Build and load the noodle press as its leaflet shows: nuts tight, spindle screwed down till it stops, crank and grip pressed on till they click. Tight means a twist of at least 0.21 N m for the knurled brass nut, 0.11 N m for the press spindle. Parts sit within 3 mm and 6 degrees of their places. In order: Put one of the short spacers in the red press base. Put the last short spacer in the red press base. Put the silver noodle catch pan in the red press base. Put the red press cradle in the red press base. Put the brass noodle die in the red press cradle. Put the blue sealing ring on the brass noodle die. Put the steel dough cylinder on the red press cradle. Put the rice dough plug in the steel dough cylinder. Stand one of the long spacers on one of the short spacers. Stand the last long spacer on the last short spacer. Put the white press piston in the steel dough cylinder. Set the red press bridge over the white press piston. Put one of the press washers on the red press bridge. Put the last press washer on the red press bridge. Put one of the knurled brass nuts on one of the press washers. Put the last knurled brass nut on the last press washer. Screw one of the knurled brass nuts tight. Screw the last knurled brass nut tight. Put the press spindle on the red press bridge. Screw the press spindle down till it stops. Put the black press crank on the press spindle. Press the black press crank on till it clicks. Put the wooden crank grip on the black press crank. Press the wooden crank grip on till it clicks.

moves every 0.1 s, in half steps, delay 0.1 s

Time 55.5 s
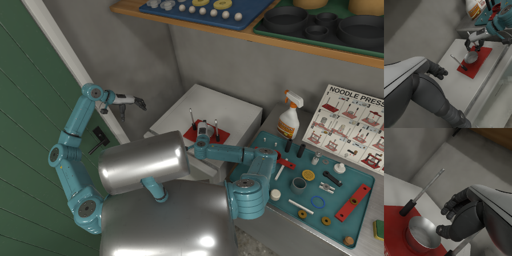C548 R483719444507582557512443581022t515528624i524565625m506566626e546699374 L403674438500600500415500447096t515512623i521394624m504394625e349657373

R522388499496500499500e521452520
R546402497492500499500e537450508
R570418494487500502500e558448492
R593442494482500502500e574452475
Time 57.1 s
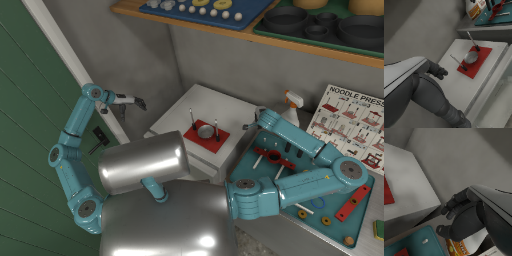C548 R553694414502599513514486598022t515528624i524565625m506566626e591656324 L403674438500600500415500447096t515512623i521394624m504394625e349657373

R578506419482500502500e494436392
R572526425484500503500e487452409
R561556438487502502500
R544580458491502501500
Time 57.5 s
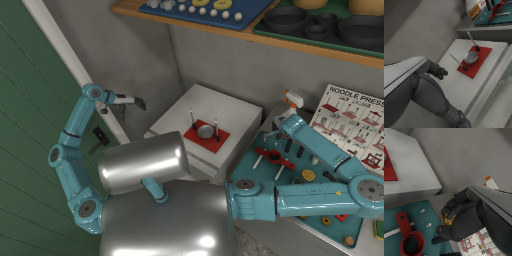C548 R568700398501600503514497599022t515528624i524565625m506566626e589645305 L403674437500600500415500447096t515512623i521394624m504394625e349658373

R522592478496500501500
R507588492
R501574498
R500554500
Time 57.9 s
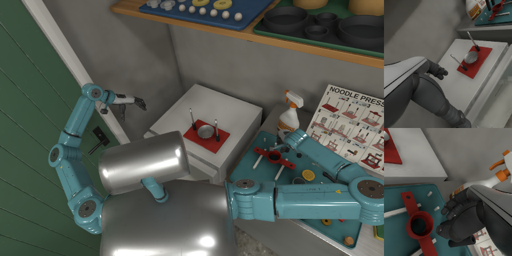C548 R571717395500600501514499599022t515528624i524565625m506566626e590645306 L403674438500600500415500447096t515512623i521394624m504394625e349658373

R500536500
R500520500
hold
hold
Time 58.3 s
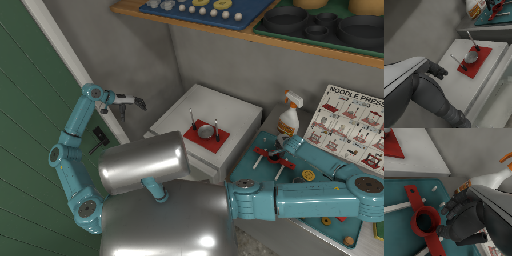C548 R571723395500600501514499599022t515528624i524565625m506566626e590647307 L403674438500600500415500447096t515512623i521394624m504394625e349658373

hold
R497502501t500494500i500506500m500506499
R493504502t500488500i500512500m500511499
R484510503t500484500i500516500m500516500
R480514504t500482500i500517500m500517500
R480522504497500501500t500482500i500518500m500518500
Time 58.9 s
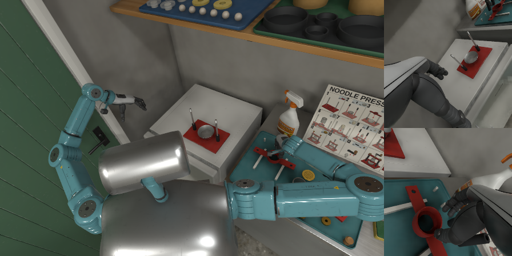C548 R569724396500600501514499599049t515515624i524579625m506579625e590648309 L403674438500600500415500447096t515512623i521394624m504394625e349658373

R482528502t500487500
R489530502
R494526500
R498520499
